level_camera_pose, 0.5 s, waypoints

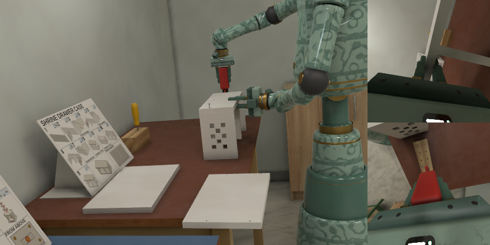R 173 268 2177, 1 100 0, -98 1 22, 42. L 160 305 1734, -90 0 44, 0 100 1, 17. Base. Camera 1297, -2 21 98, 99 11 0
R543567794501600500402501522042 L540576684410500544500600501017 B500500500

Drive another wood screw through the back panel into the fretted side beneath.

R543569794500600501402500522032 L540576683410497544500600506000
